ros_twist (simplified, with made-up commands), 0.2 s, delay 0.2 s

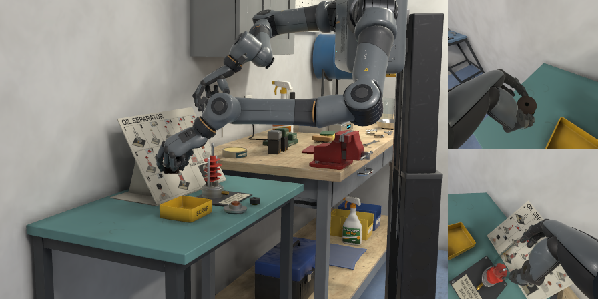R 543 -15 302, 0 1 -100, 100 -9 0, 61, tips 17 9 124, 27 86 125, 6 87 124, -14 42 56. L 634 322 174, 22 -45 -86, -85 -53 6, 21, tips 17 -21 123, 26 -72 125, 6 -45 63, -14 -43 56. Base. Camera 445 1897 502, 3 -98 -17, -100 -3 0

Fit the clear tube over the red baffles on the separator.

right_twist: {linear: {x: 0.002, y: -0.003, z: -0.114}, angular: {x: 0.00, y: 0.00, z: 0.00}}
right_gripper: {position: 0.047}
right_thumb: {thumb_x: 0.000, thumb_y: 0.000, thumb_z: 0.000}
right_index: {index_x: 0.000, index_y: 0.000, index_z: 0.000}
right_middle: {middle_x: 0.000, middle_y: 0.000, middle_z: 0.000}
right_ring: {ring_x: 0.000, ring_y: 0.000, ring_z: 0.000}
left_twist: {linear: {x: 0.000, y: 0.000, z: 0.000}, angular: {x: 0.00, y: 0.00, z: 0.00}}
left_gripper: {position: 0.006}
left_thumb: {thumb_x: 0.000, thumb_y: 0.000, thumb_z: 0.000}
left_index: {index_x: 0.000, index_y: 0.000, index_z: 0.000}
left_middle: {middle_x: 0.000, middle_y: 0.000, middle_z: 0.000}
left_ring: {ring_x: 0.000, ring_y: 0.000, ring_z: 0.000}
cmd_vel: {linear: {x: 0.000, y: 0.000}, angular: {z: 0.00}}
